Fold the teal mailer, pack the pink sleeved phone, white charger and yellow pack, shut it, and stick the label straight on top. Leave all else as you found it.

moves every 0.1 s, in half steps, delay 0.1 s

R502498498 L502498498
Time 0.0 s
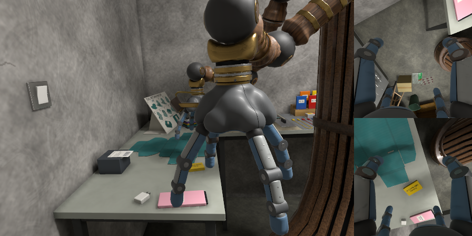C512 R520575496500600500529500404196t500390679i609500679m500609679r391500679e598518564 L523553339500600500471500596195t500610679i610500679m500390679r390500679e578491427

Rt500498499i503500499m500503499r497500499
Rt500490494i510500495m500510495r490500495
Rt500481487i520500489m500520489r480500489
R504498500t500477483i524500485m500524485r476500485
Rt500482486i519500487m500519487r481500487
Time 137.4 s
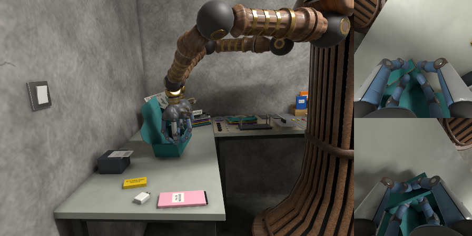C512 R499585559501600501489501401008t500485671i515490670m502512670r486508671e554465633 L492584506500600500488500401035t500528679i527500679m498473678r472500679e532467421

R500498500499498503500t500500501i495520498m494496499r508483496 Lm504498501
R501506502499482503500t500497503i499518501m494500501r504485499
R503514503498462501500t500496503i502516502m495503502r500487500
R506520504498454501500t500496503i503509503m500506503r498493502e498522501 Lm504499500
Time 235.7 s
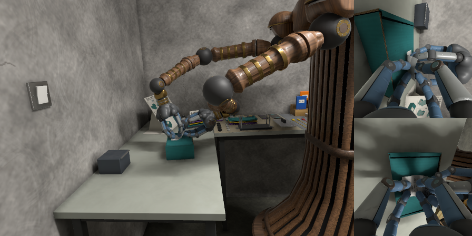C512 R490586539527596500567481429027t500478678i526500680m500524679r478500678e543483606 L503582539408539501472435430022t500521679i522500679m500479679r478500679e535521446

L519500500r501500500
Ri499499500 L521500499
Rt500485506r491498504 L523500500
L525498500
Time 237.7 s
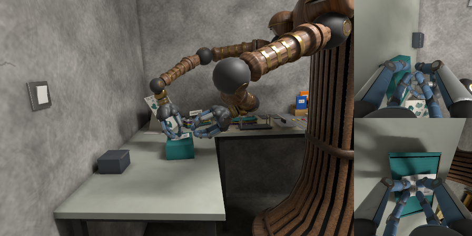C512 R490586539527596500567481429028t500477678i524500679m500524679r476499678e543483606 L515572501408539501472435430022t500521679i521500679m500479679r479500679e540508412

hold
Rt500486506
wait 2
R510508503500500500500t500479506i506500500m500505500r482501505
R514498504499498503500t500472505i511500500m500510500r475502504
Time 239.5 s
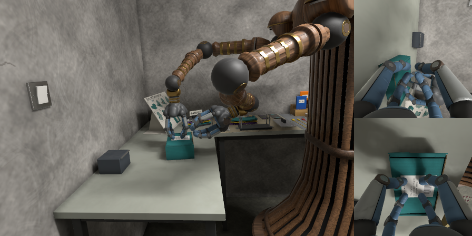C512 R492587539499600500571500429049t500466678i535500679m500535679r466500679e546472617 L515572502408539501472435430022t500521679i521500679m500479679r479500679e540508413

R504508501
R505498502
R509488501t500499501
R515482501
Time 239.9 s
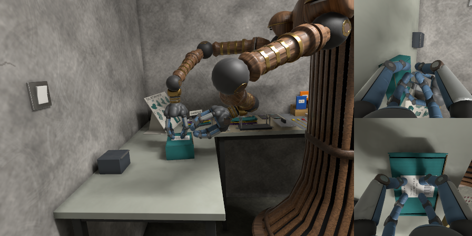C512 R492587539500600500571500429050t500465679i535500679m500535679r465500679e547472617 L515573501408539501472435430022t500521679i521500679m500479679r479500679e540508413

R526486502
R534496501e501496504
R527506499
R517512500
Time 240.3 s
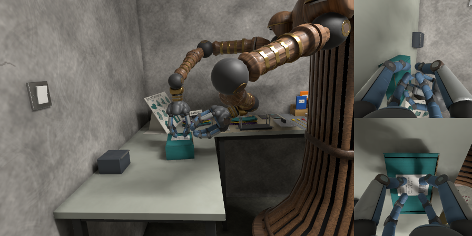C512 R498585539500600500571500429051t500465679i535500679m500535679r465500679e547470619 L515572502408539501472435430022t500521679i521500679m500479679r479500679e540508413

R507518502
R503520501
R504516501
R504518501t500499500
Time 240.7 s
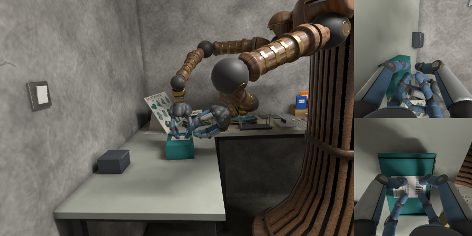C512 R499588539499600500571500429049t500466679i535500679m500535679r466501679e547471619 L515572502408539501472435430022t500521679i521500679m500479679r479500679e540508413

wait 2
Rt500498501
hold
R504514501t500498502r498498501
R503502501
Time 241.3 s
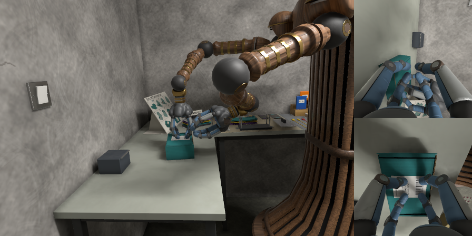C512 R499588539499600500570501429049t500466678i535500679m500535679r466501678e547471619 L515572502408539501472435430022t500521679i521500679m500479679r479500679e540508413

R501486502t500497502i500501500e499496496
R499472504r498499501e499488496
R503462509t500499500r500501500e505480509
R515454537t500501499e519472536
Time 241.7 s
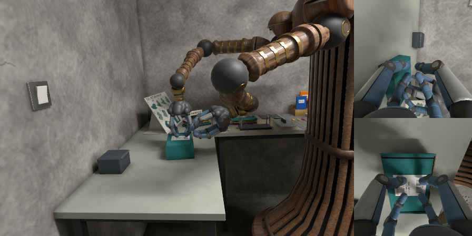C512 R498583540500600500571500429052t500464680i535500679m500535679r464499679e548468620 L515572501408539501472435430022t500521679i521500679m500479679r479500679e540508413

R526450569e531466559
R530446591i500499500e543462574
R533446601r501500500e554458581
R536448602e559460579
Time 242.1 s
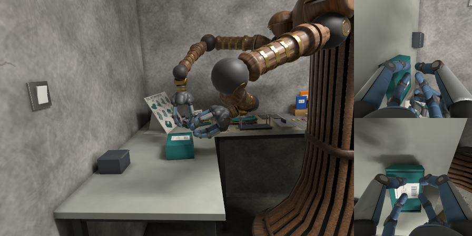C512 R504572558500600500571500429051t500465679i535500679m500535679r465500679e558457637 L515572502408539501472435430022t500521679i521500679m500479679r479500679e540508413

R535446600e561462572
R534446598e566462568
R532452593e563466559
R522470556
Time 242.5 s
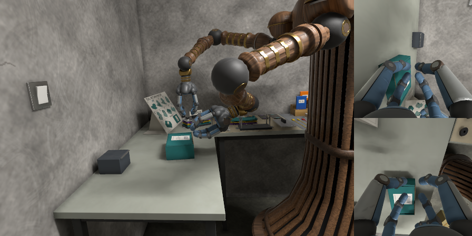C512 R512560580500600500571500429051t500465679i535500679m500535679r465500679e574448653 L515572502408539501472435430022t500521679i521500679m500479679r479500679e540508413

hold
R501500497
hold
hold
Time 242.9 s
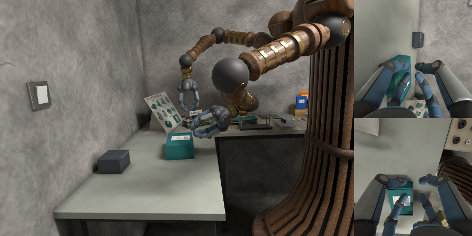C512 R512559582501600500571499429051t500465679i535500679m500535679r465500679e575447654 L515572502408539501472435430022t500521679i521500679m500479679r479500679e540508413

L504498499
hold
R504498499
hold
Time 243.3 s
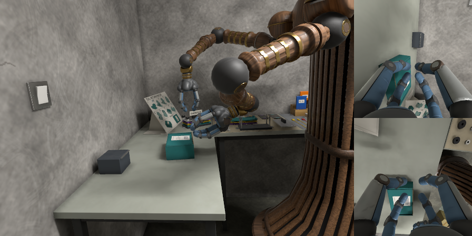C512 R513559582501600500571499429051t500465679i535500679m500535679r465500679e575447654 L515572502408539501472435430022t500521679i521500679m500479679r479500679e540508413

hold
hold
hold
hold
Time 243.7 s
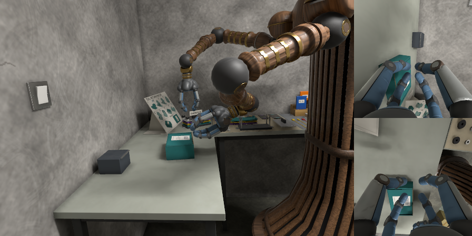C512 R513559582501600500571499429051t500465679i535500679m500535679r465500679e575447654 L515572502408539501472435430022t500521679i521500679m500479679r479500679e540508413

hold
hold
hold
hold
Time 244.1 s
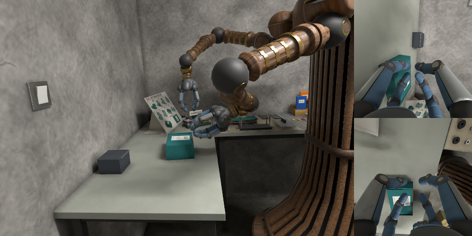C512 R513559582501600500571499429051t500465679i535500679m500535679r465500679e575447654 L515572502408539501472435430022t500521679i521500679m500479679r479500679e540508413

done
